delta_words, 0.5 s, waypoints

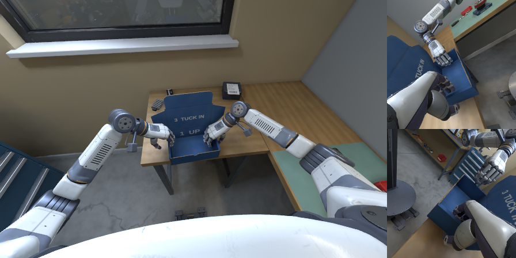R 109 608 379, 0 100 0, -95 0 -31, 34, tips 15 21 124, 21 70 125, 4 71 125, -13 69 122, -28 74 109. L -132 539 323, 2 100 0, -95 2 -32, 34, tips 15 -25 124, 21 -71 126, 4 -77 130, -12 -69 122, -27 -71 109. Base. Head -7 52. Camera 1501, 0 79 61, 100 0 0

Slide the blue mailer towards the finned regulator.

R right 0 tipaway 0 close 17t500508500i500490500m500490500r500490500l500491500 L left 2 up 18 away 2 tipaway 2 ccw 2 tipright 3 close 5t500501501i500502500m500508495r500500500l500499500 B500500500
